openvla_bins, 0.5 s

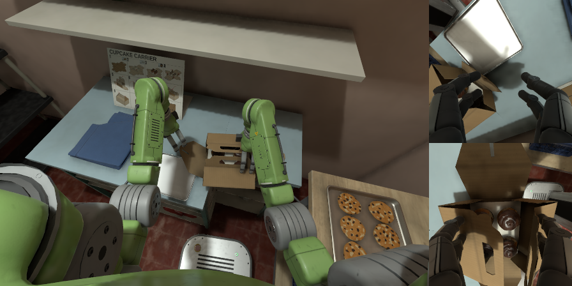R 129 49 736, 0 55 84, -6 84 -54, 126, tips 18 -71 146, 18 71 147, -18 71 146, -18 -75 146. L -166 -13 728, 6 53 85, -62 -64 45, 70, tips 18 43 147, 18 -42 147, -18 -43 147, -18 42 147. Base. Head 8 57. Camera 763, 0 -54 -84

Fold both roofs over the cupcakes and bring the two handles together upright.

128 121 121 128 128 128 221 128 133 129 128 121 130 128 119 131 128 136 131 146 122 130 131 168 185 142 128 128 128 128 128 128 128 128 128 128 128 128 128 128 128 128 128
